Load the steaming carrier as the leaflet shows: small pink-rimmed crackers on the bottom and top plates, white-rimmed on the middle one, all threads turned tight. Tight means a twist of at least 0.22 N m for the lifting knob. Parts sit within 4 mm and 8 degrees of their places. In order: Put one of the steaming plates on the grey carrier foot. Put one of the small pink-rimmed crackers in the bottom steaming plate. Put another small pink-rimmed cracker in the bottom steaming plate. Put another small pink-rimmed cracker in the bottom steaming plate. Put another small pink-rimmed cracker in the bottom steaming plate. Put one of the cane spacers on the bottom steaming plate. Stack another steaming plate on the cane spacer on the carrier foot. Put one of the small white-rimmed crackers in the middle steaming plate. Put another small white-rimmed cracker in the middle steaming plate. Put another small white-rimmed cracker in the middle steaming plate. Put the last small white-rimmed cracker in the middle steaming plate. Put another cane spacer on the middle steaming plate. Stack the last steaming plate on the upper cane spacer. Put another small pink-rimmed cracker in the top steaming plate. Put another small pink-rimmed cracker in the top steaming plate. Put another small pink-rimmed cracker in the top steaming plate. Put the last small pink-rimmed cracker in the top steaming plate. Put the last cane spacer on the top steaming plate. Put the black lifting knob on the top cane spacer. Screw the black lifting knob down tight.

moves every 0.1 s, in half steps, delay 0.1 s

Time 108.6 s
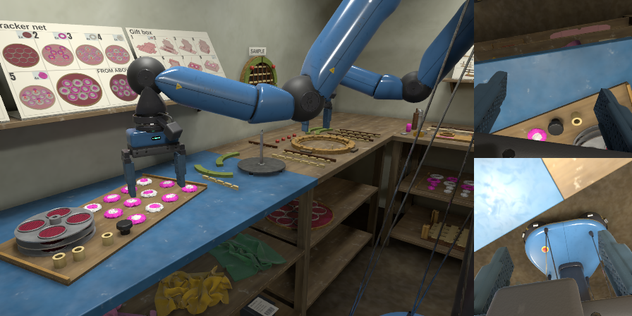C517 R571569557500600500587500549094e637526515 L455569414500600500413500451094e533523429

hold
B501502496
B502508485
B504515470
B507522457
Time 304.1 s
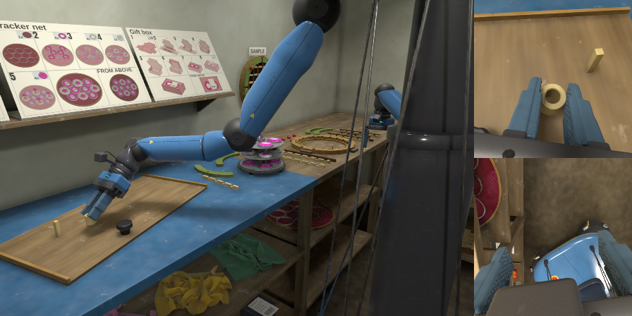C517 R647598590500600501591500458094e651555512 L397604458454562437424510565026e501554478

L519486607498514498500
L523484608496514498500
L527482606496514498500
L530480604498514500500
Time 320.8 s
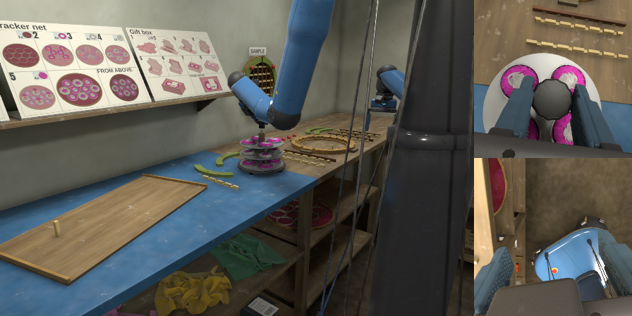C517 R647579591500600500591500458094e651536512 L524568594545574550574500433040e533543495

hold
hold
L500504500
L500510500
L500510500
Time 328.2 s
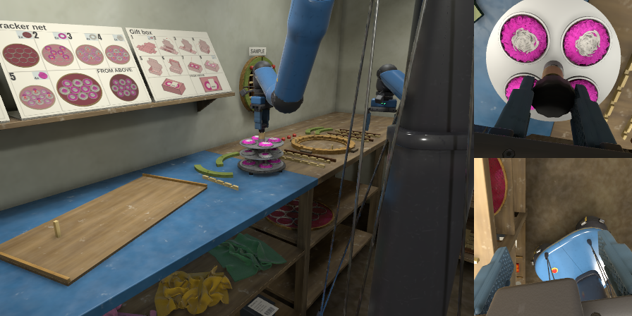C517 R647579591500600501591500458094e651536512 L523575592500600500577500564041e537534515

L500500498500560500500
hold
hold
L500500500500500500500
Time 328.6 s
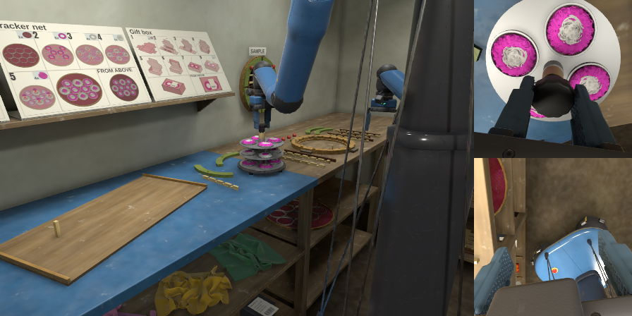C517 R647579591500600500591500458094e651536512 L523575592500600500591500542041e537534515

L500500500500500500511
hold
hold
hold
L500500500500494500500
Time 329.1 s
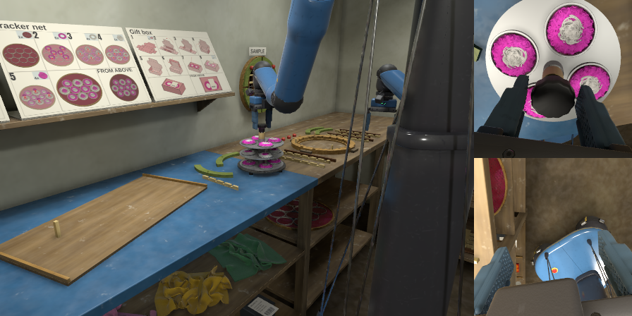C517 R647579591500600500591500458094e651536512 L523575592500600500591500542052e537534515

L500498498500454500500
L500498498500412500500
L500500500500396500500
L500500500500392500500
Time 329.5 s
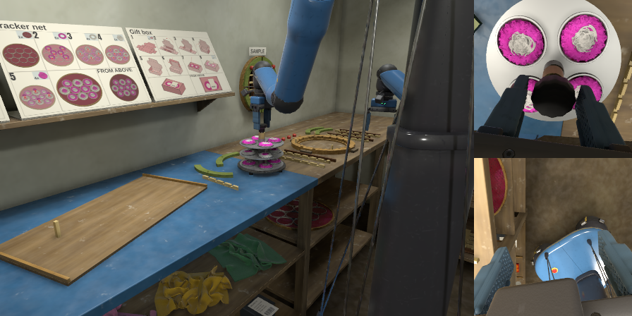C517 R647579591500600501591500458094e651536512 L523575592500600500556500583052e537534515

L500498500500390500500
L500498500500390500500
L500500500500392500500
L500500500500392500500
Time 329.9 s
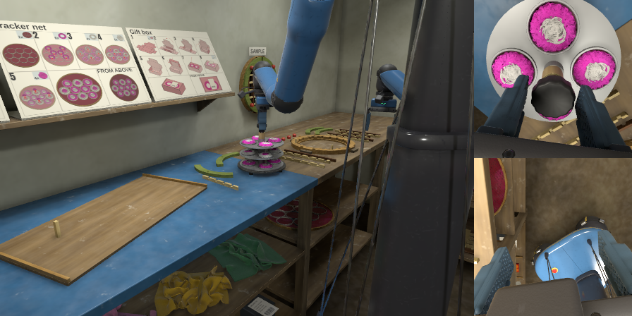C517 R647579591500600500591500458094e651536512 L523575592500600500487500599052e537534515

L500500500500392500500
L500498498500392500500
L500498498500390500500
L500500500500390500500
